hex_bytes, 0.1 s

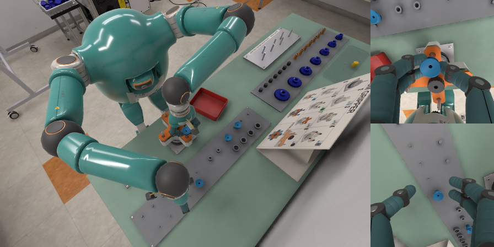R -49 627 107, -2 100 6, -35 -7 93, 51, tips 0 -35 145, 12 33 146, -12 34 147. L -30 602 313, 6 100 3, -86 6 -51, 14, tips 0 16 144, 12 -16 146, -12 -15 146. Base. Camera 756, -4 87 50, 100 5 0

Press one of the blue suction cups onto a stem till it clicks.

8008008008008008009738008008008008008008008008007FD8087E2800800800FFF800800800800800800800800800800800800
